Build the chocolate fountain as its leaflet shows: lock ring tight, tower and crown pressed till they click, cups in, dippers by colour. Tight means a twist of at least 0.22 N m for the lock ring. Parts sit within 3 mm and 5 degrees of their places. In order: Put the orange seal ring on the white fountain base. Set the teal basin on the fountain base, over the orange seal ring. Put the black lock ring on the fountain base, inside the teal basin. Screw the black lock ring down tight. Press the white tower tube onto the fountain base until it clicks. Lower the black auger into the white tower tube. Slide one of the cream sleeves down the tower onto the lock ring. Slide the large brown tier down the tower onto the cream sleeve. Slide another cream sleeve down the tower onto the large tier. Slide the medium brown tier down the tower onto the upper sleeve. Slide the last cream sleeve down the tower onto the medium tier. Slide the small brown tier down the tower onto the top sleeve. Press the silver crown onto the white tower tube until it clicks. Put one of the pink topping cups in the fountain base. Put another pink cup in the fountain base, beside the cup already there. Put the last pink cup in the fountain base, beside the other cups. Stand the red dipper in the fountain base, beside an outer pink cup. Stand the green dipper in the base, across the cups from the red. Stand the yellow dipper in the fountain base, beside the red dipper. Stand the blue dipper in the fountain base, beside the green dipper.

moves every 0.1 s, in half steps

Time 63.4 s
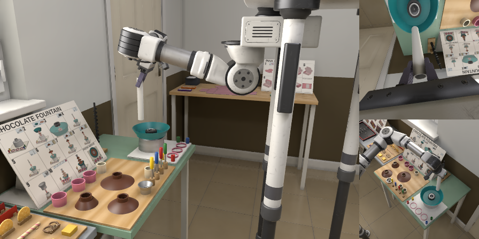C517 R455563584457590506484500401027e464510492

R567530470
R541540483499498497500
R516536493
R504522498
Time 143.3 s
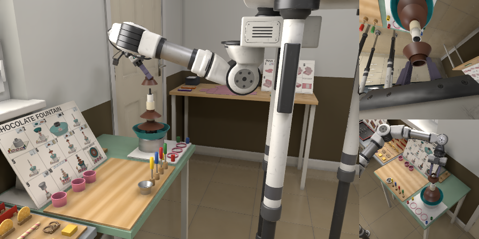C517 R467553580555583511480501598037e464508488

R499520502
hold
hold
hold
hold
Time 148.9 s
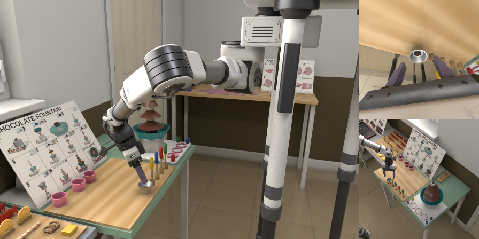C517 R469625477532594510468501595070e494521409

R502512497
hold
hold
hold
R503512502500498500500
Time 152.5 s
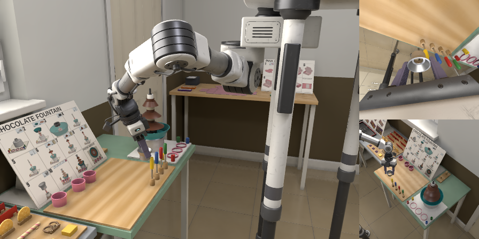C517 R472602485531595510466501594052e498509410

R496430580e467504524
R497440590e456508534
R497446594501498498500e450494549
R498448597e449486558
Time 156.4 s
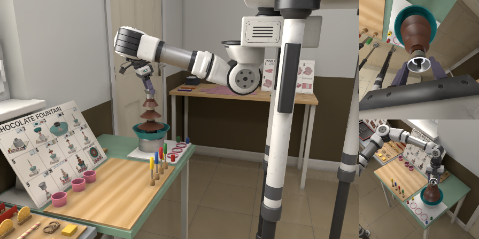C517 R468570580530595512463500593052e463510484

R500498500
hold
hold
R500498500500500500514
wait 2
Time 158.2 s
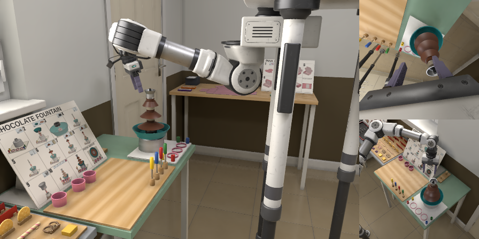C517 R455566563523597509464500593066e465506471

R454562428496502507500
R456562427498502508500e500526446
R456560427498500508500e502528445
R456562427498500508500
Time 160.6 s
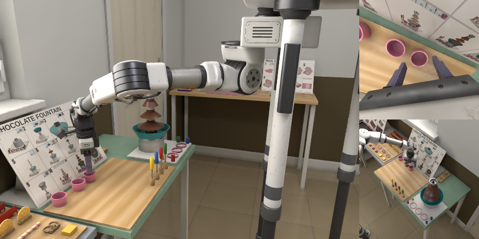C517 R415627498500600499467501594066e470532437

R499520502
R500528500
R500528500
R500524500
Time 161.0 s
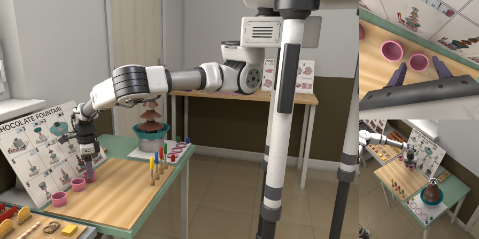C517 R415632498499600499467501594066e469535437

R500520500
R500512500500502500500
hold
R500500500500500500500
R500498500500500500470
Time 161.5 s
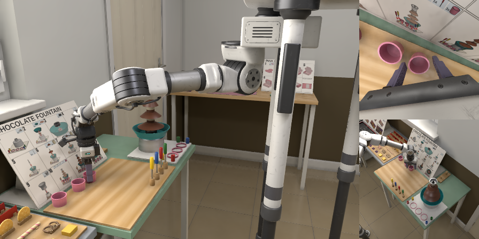C517 R415635498499600499468501595066e469536438

hold
hold
hold
hold
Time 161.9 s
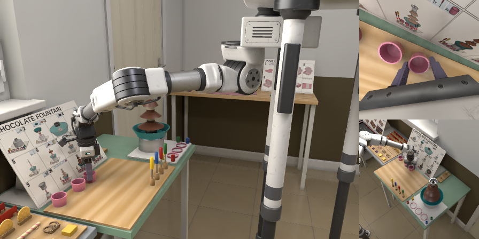C517 R415634498499600499468501595051e469536438

hold
R502498501
R504486505
R511470509500504500500
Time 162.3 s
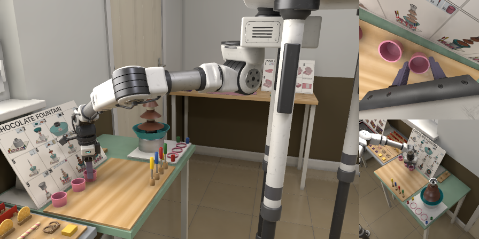C517 R415633498499600499468501595049e469535438

R526458523500510500500
R542456535500514500500
R540466534500512500500
R529480525500508500500
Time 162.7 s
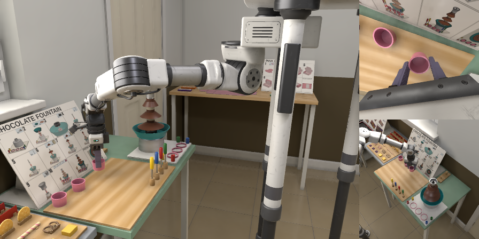C517 R423624505498600499477501597049e470529437

R516490512
hold
R500500500
hold
R502500501
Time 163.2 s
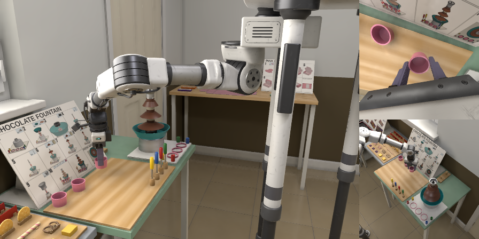C517 R424623506498600499477501597049e470528437

R513494510500504500500
R526486523500508500500
R545476538498512499500
R560468552498514499500
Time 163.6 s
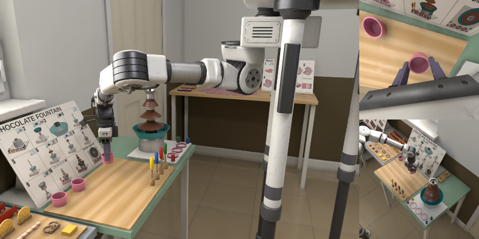C517 R430621511499600499483501599049e469526439

R571464561500516500500
R577462563501518498500
R577460563501520498500
R576460564500520500500
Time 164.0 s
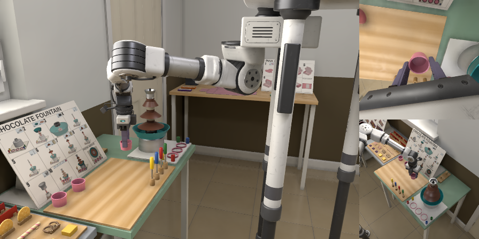C517 R448611526498600499498501600049e468520444

R576460564500520500500
R576462564499520497500e487486546
R576460564499518497500e486488550
R577462565500518500500
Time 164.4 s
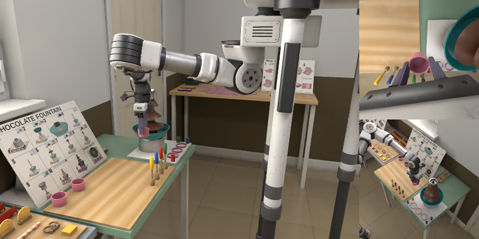C517 R464602541499600499512501599049e465515455

R577462565500520500500
R576460564500520500500
R576460564500518500500
R576464564501518498500
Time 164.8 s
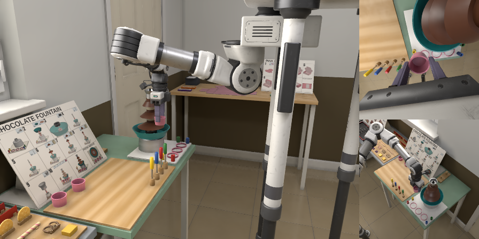C517 R481594556498600499527501596049e463511469

R576476564501522498500
R571492561500524500500
R560520552500524500500
R545548538500524500500
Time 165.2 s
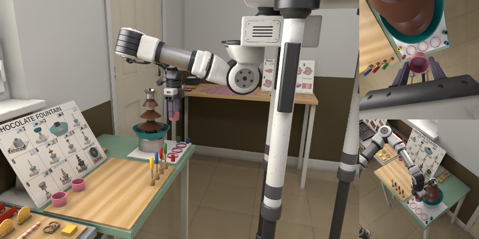C517 R495595568498600499544502590049e463511486

R525566520501520498500
R509572508501516498500
R503574502500514500500
R500574500502514501500
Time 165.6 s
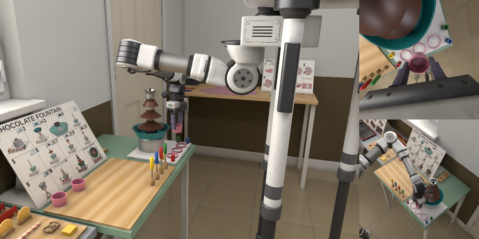C517 R498611570498600499555502584049e462520494

R500572500502512501500
R500570500500512500500
R500556500500510500500
R498540499500508500500
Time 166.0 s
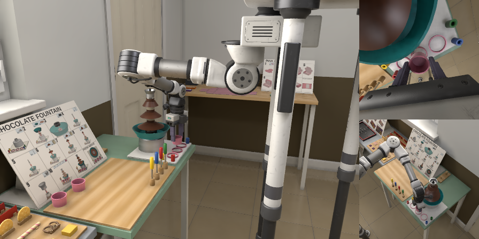C517 R497625570498600499561501579049e461529496

R500520500
hold
hold
hold
R501510498
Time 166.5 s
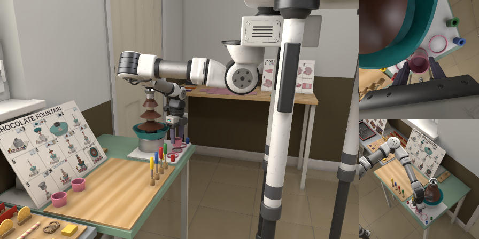C517 R497626570498600499562502578049e461530497

R501520498
R502522501
R499516502
R500514500
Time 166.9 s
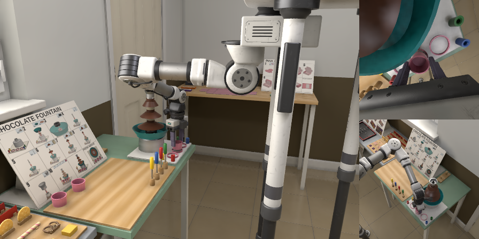C517 R497631570498600499562502578049e461533498

R500514500
R500514500
R500512500
R500508500
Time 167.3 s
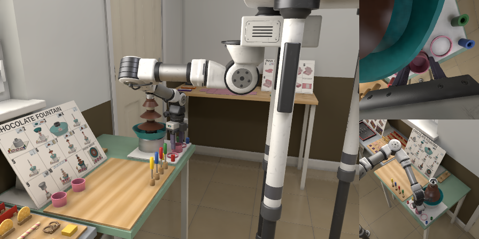C517 R498634570498600499562502578049e461534498

hold
hold
R500502500500500500515
R500502500500500500509
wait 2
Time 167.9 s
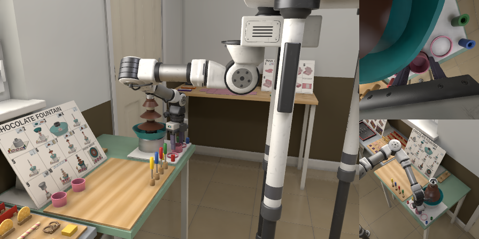C517 R498634570498600500562501578053e461535498

hold
R500500500
R500490500
R500474500
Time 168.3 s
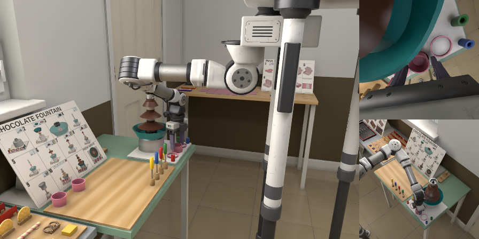C517 R498633570498600499562501578058e461534498

R498454496
R495432492500504500500
R486424477500506500508
R475426452500506500500
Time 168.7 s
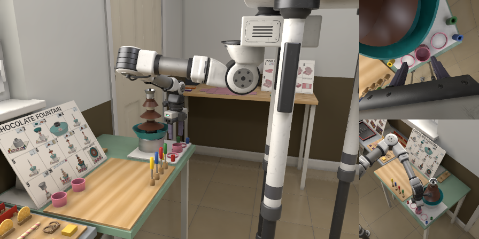C517 R495618566498600500564501576058e461526493

R463442433500508500500
R453466418498508499500
R448486412498506499500
R449496411500506500500
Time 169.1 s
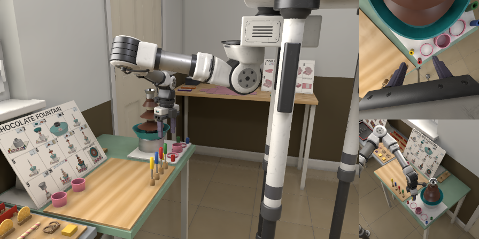C517 R485611548498600500568501573066e461517472

R449500411500506500500
R447500410498506499500
R444500410498506499500
R442502414500504500500
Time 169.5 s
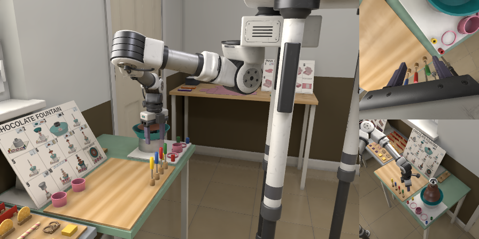C517 R473611528499600499572501570066e467514450

R438502416500504500500
R431502421500506500500
R425500427500506500500
R419500433500506500500
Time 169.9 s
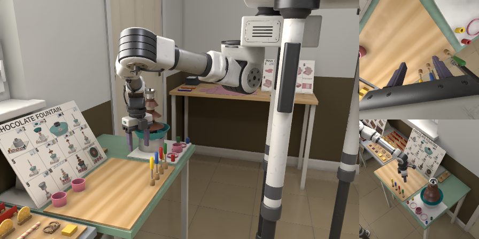C517 R458611511499600500574501567066e475512434

R415500440499506502500
R412502445499506502500
R408502447500506500500
R407500449500506500500
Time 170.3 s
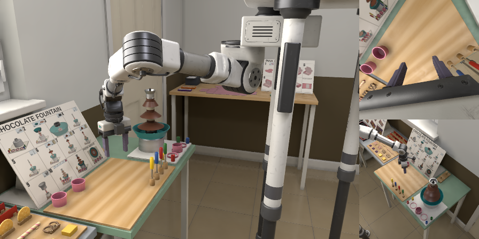C517 R439612498500600500578501563066e478514427

R408500452499506502500
R408504452499506502500
R411512454500506500500
R417524455500506500500
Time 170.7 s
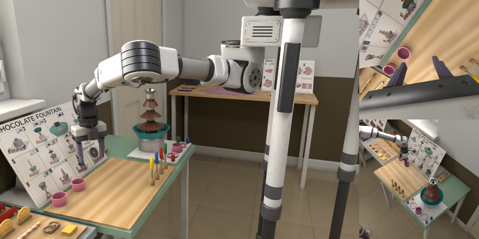C517 R419613488500600500580500559066e477519427

R431540463499506502500
R450554475499506502500
R468554483
R485546493499502502500
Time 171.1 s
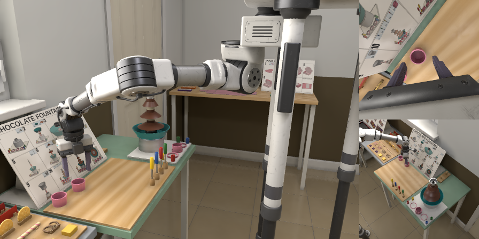C517 R410623483500600499582500557066e474528430

R495528497499502502500
R500512500
hold
hold
hold
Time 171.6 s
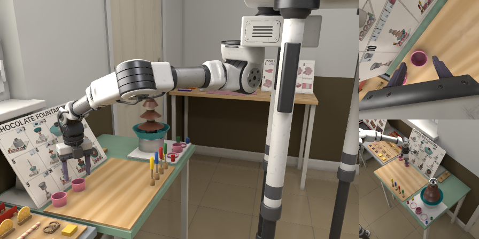C517 R410627482499600499583501556066e473531431

R500510500
R500520500
R501526503
R499528502
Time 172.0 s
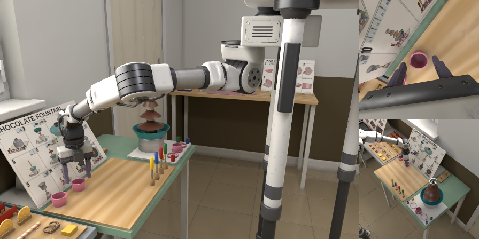C517 R410630482500600499583501556066e473533431

R500526500
R500520500
R500510500
hold
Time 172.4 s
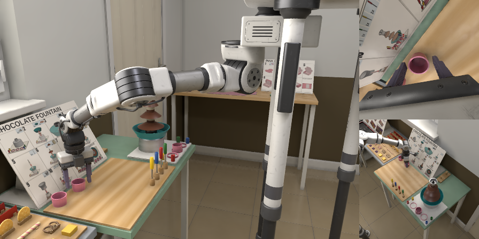C517 R410634483500600499583501556066e472535432

hold
R500500500500500500470
hold
hold
hold
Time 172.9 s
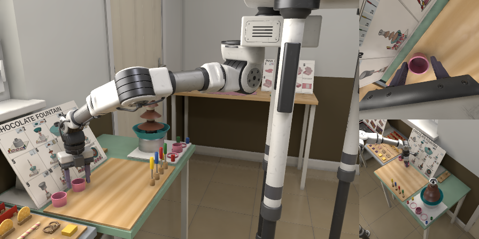C517 R410635483499600499583501556057e472535432

hold
hold
R501496498
R503482499500502500500
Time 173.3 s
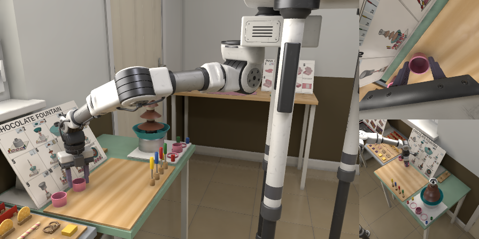C517 R410634482499600499583501556047e472535432

R507464504500508500500
R521450515500518500500
R535446523501524498500
R535458523501520498500
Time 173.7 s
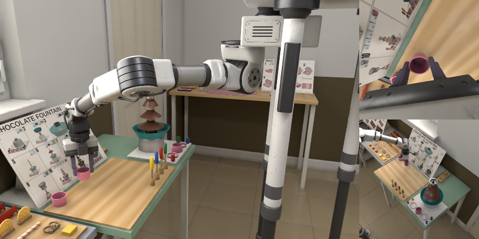C517 R414625485499600499589501546047e474528430

R529476518500514500500
R516490512500508500500
hold
R502500501
hold
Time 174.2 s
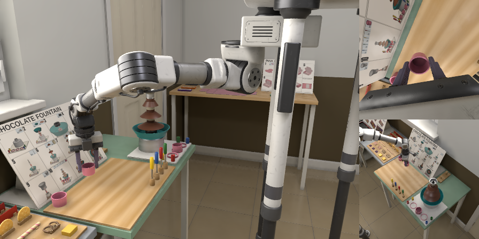C517 R418621488499600499592501540047e475526429

R502498501500502500500
R507486504500506500500
R517472510500512500500
R542466527500522500500
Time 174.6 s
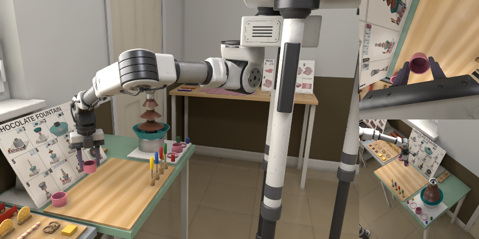C517 R420618489499600499594501535047e476524428

R568466543500528500500
R584472555500530500500
R590480559501530498500
R592484560501530498500
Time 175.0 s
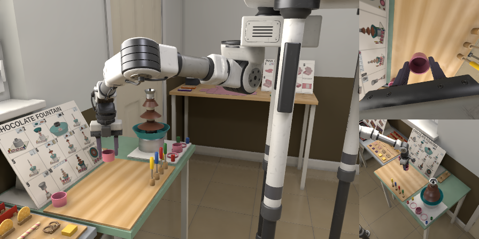C517 R437612500499600499599501514047e477517428

R592484560500532500500
R592486560500530500500
R592486560499530497500
R589486565499530497500
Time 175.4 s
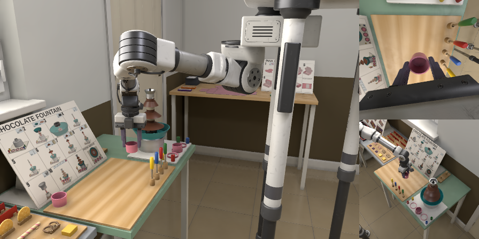C517 R457609514499600499600501490047e474513434

R586486570501530498500
R580486576500532500500
R574484579500532500500
R566484584500530500500
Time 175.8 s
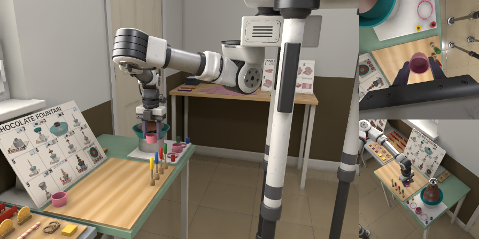C517 R472606528499600500595501470047e468512448

R560486590501530498500
R557486595501530498500
R553486597500530500500
R549486597500530500500
